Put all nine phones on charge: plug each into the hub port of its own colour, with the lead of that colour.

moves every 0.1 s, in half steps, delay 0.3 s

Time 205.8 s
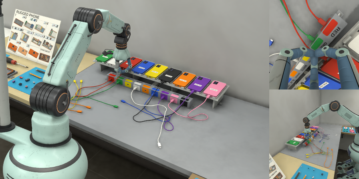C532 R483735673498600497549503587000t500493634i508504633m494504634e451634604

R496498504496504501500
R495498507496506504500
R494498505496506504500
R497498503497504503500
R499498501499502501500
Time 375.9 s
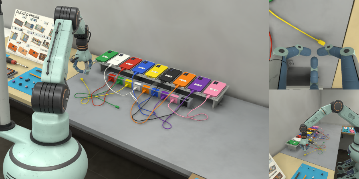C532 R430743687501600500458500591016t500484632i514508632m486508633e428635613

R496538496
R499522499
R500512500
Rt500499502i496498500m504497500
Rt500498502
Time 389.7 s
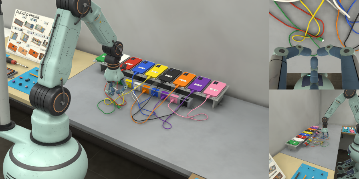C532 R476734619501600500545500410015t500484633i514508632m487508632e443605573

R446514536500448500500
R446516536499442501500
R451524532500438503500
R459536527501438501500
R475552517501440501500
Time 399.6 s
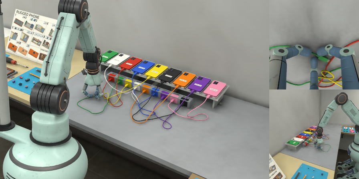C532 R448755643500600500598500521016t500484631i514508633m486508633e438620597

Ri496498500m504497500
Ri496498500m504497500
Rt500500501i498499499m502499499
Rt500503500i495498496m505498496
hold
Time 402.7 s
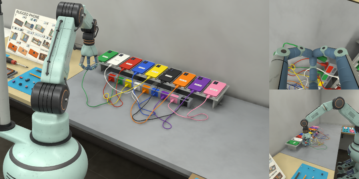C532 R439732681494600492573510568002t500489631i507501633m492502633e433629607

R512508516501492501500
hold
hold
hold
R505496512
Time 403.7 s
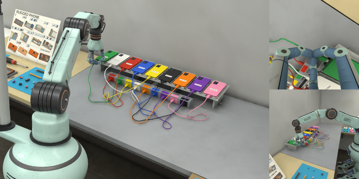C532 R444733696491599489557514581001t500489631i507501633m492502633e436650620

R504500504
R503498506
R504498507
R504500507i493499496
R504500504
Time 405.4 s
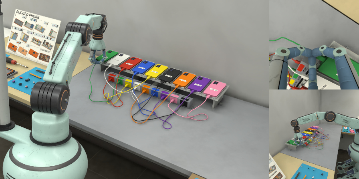C532 R446734699491599489557514581002t500487632i506499633m492499633e437657622

Rt500502499i496501497m504501497
Rt500500499i502504498m499504498
R500500500t500498500i506507499m495506499
Ri506507500m495506500
Rt500498501i505507500m496507500
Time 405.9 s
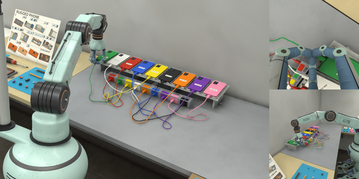C532 R446734699491599489557514581002t500488632i506499634m492500633e437655621

Ri504506501
Ri502505500m499505500
hold
Ri499499500m500499500
Rm501498500
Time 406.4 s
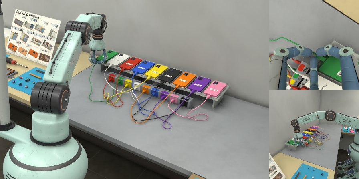C532 R446734699491599489557514581014t500486632i513507632m487507632e437655621

R500498500
R500486500
R501472499i499499500m501499500
R505452490
R509436478t500494500i505503500m494503500
R519440461t500482501i516509501m484509501
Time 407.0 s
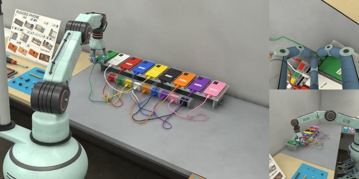C532 R446732699491599490557514581014t500485633i513508633m487508633e437655621

R528452445t500480506i521512511m478512511
R532464435t500479512
R532470432i511506509m489506509
R532474435i506503504m494503504
R532474435t500497502m497502502
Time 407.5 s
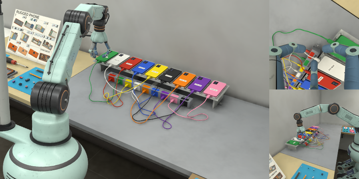C532 R451718689491599490557513581050t500468637i529517639m471517639e438640614

R531476436t500499500
R529478443t500500499
R521482458t500499500
R512490475t500499500
R505496490
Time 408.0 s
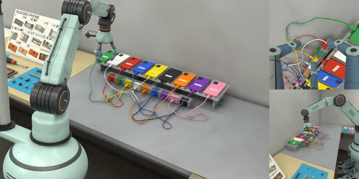C532 R460710671491599490557513581070t500457645i537521645m463521645e441622599

hold
R500500500
hold
Rt500504496i495497493m505497493
R503502506t500510492i490494487m511494487
R505506512t500512489i490494489m510494489
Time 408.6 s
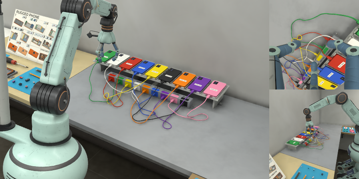C532 R463708666491599489557514581070t500457645i537521645m463521645e441618595

R508512520t500511491i491495493m509495493
R509516527501500499500i491495498m509495498
R509518530t500504498i489494499m511494499
R510518532t500503500i490494500m510494500
R512518530501498499500t500505500i495498500m504497500
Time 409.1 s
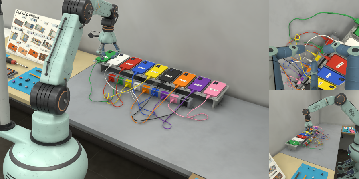C532 R464710669491599489557514581045t500469634i526515633m474515633e442621597

R512518530t500507500i496498500m504498500
R510518532t500501499i498499499m502499499
R510520529501498499500t500505497i492495495m508495495
R510522526t500505500i499499500m501499500
R508526523501500499500t500505501
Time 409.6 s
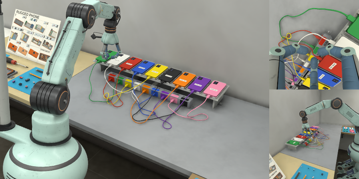C532 R467715678492599490556513582021t500478633i514509633m485508633e444629604

R508528517503500497500t500504501
R507528513t500503498i497498498m504498498
R504520507t500502500i501501500m499501500
R503512506m499501501
R501506501
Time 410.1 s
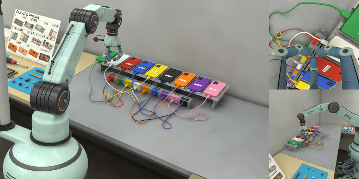C532 R469722684494599491556511582014t500484632i512507632m487507632e446637610

hold
R500500500
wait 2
R496504501500498500500
R492510500
R487518501497498500500
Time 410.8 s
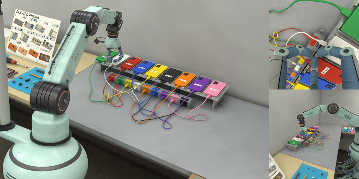C532 R470725685494599491556511582014t500485632i513508632m487507633e446639611

R484520501496496501500
R482522501494496503500
R484522501496496504500
R487524501496496504500
R490522501496496501500
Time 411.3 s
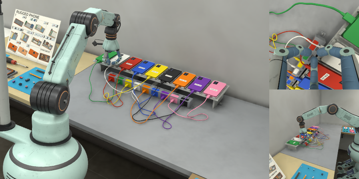C532 R467728685494599489553513584014t500485632i513508632m487507633e445641612

R494518503497496500500
R499510501499498501500
R501506501
R501504501
hold
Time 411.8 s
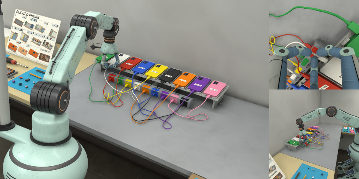C532 R464734685492599485550517585014t500485632i513508632m487507633e445646615

R500502500t500505500i496498501m504497500
hold
Rt500505500i496497500m505497500
Rt500506499i495497499m505498499
Rt500506499i495497500m505498500
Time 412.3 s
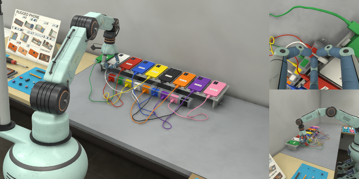C532 R464735685492599485550517585011t500486633i512507633m489506633e445647615

Rt500506499i499500500m501500500
Rt500505496i495497496m506497496
Rt500511491i487493489m513492489
Rt500515487i481489483m519489483
Rt500514489i483490486m517491486
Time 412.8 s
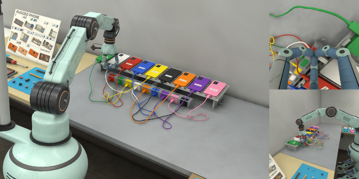C532 R464735685492599485550517585004t500491635i509505634m492505634e445647615

Rt500509493i488494492m512495492
Rt500506496i492497496m508497496
R501500501t500504496i494498497m506498497
R500498503507502496500t500505496
R497496506512502492500
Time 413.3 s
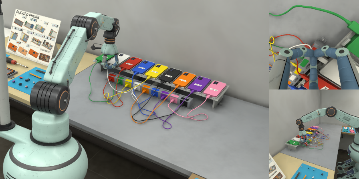C532 R464735685492599485550517585000t500492634i508503632m493502632e445647616

R497496506509502495500
R501500507
hold
hold
hold
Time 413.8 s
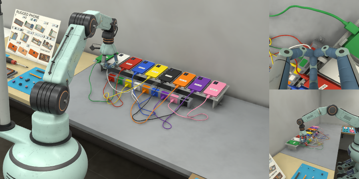C532 R464735686495599491552511585000t500492634i508503633m493502633e444643614

hold
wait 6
R503498506
R504498507
R505500509
hold
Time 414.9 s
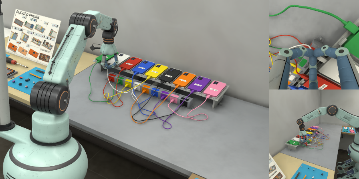C532 R464735687495599491552511585000t500491634i508502633m493501633e444643614

hold
R503500503
R499500499m506500497
R499500499t500503496i496501498m503501498
Rt500498497i501504499m498504499
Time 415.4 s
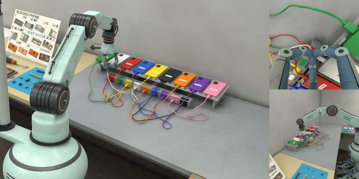C532 R464735687495599491552511585001t500491635i508501632m493500632e444644614

Rt500495499i504505500m495506500
Rt500495499i504505500m495506500
Ri504505501m496506501
Rt500499500i503504501m497505501
Ri502503501
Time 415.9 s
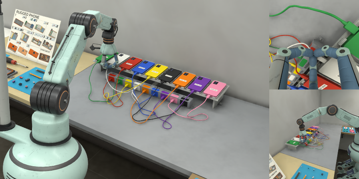C532 R464734687495599491552510585005t500489633i509504632m491503632e444643614

hold
hold
R500492500i499499500m500501500
R500484500
R500474500m501499500
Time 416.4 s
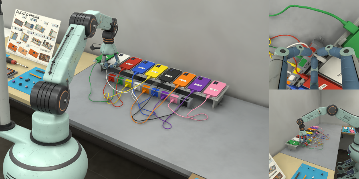C532 R464734687495599491552511585015t500486633i514508633m486508633e444643614

R497466497t500494500i505502500m496501500
R489450488t500482501i515509501m485507501
R480436475t500480507i521512511m479511511
R468440459t500478512
R457454447i511507509m489506509
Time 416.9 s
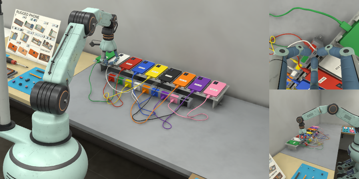C532 R463728686495599491552511585019t500482633i515509633m485509633e444640613

R451466441i506503504m494503504
R449468438t500495503m497502502
R450470437t500499500
R450470437
R450472440
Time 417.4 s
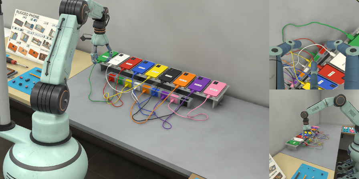C532 R453714673495600491552510585069t500457646i536521645m463521645e438623601

R455474446
R468482462
R481490477
R491496490
hold
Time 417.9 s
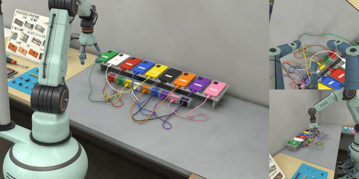C532 R440707658495600492552510585070t500457645i537521646m463521645e432609586

hold
hold
hold
hold
hold
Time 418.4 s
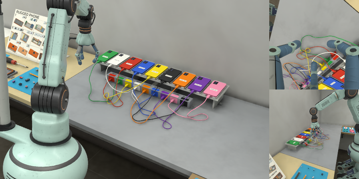C532 R438706656495599491552510585070t500457645i537521646m463521645e431607583

hold
hold
hold
hold
hold
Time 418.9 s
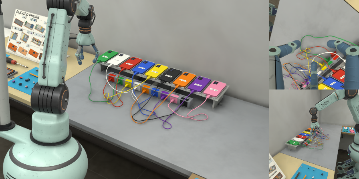C532 R438706656495599491552511585070t500457645i537521646m463521645e431607583

hold
hold
hold
hold
hold
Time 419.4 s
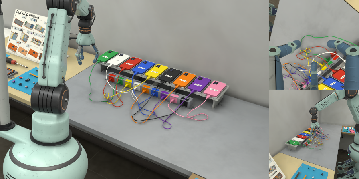C532 R438706656495599491552511585070t500457645i537521646m463521645e431607583

done
